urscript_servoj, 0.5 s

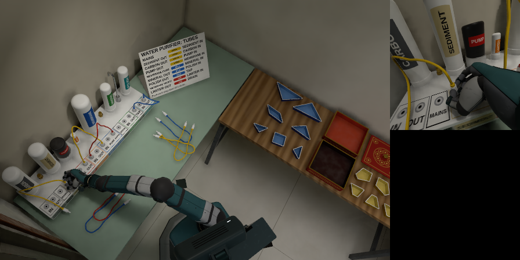R joints -40 43 90 -17 67, 615 507 63, 11 81 -57, 99 -13 1, 0, tips 19 35 106, 19 59 109, 6 32 85. Torso joints 480. Base. Camera -12 351 1580, 32 -34 -89, -56 -82 11
servoj([-0.6904, 0.7503, 1.5775, -0.2890, 1.1626])
rq_move(255)
set_thumb([0.019, 0.035, 0.106])
set_index([0.019, 0.059, 0.109])
set_middle([0.006, 0.032, 0.085])
set_torso([0.480])
set_base([0.000, 0.000, 0.0000])

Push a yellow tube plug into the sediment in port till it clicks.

servoj([-0.6859, 0.7347, 1.5681, -0.2069, 1.0966])
set_thumb([0.020, 0.049, 0.098])
set_index([0.022, 0.043, 0.098])
